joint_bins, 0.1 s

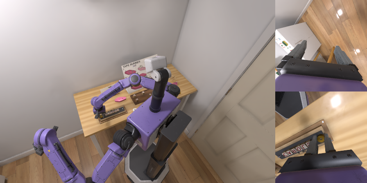R joints 99 -19 61 60 -43 -80 132, 459 161 46, 0 0 -100, 61 79 0, 25. L joints 144 111 71 115 -56 -145 166, 359 589 285, 26 31 -91, -88 -32 -36, 94. Torso joints 751. Base. Camera -181 445 1142, 42 -50 -76, -73 -68 4

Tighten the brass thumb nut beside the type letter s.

128 128 128 128 128 128 129 0 128 128 128 128 128 128 128 255 128 128 128 128
